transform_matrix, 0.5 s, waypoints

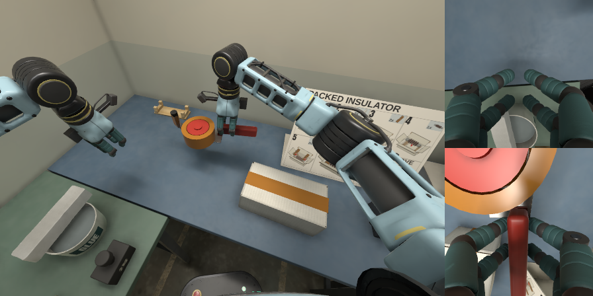R 556 -71 1000, -1 0 -100, 96 -27 -1, 15, tips 19 -16 131, 19 15 130, -19 15 130, -19 -16 130. L 489 269 1030, 18 0 -98, -53 -84 -10, 10, tips 19 14 131, 19 -13 131, -19 -13 131, -19 13 131. Base. Head -6 50. Camera 136 -8 1409, 64 -7 -77, -10 -99 0
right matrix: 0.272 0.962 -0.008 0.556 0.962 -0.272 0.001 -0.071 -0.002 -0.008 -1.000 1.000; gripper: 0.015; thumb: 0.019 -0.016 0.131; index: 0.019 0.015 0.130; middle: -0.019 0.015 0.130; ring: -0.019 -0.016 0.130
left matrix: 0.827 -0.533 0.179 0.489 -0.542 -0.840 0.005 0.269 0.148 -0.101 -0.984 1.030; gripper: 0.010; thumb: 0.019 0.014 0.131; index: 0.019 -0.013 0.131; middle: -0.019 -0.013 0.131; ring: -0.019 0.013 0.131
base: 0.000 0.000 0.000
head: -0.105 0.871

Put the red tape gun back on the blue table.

right matrix: 0.270 0.963 -0.005 0.552 0.963 -0.270 0.003 -0.070 0.002 -0.005 -1.000 1.003; gripper: 0.000; thumb: 0.019 0.011 0.117; index: 0.019 -0.025 0.101; middle: -0.019 -0.026 0.100; ring: -0.019 0.026 0.100
left matrix: 0.827 -0.532 0.181 0.485 -0.542 -0.841 0.004 0.271 0.150 -0.101 -0.983 1.031; middle: -0.019 -0.013 0.132; ring: -0.019 0.014 0.131
base: 0.020 -0.004 0.015
